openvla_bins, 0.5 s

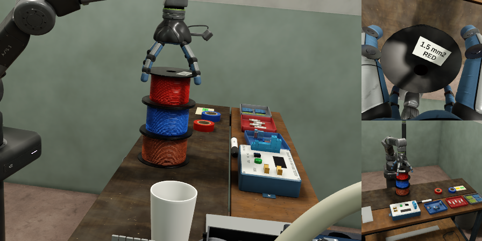R -29 -122 1151, -7 96 28, -66 17 -73, 150, tips 0 -96 140, 96 0 141, 0 96 141, -96 0 140. Camera 441, 9 -96 -27

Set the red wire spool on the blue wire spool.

116 63 108 130 137 92 255 128 128 128 128 128 128 128 128 128 128 128 128
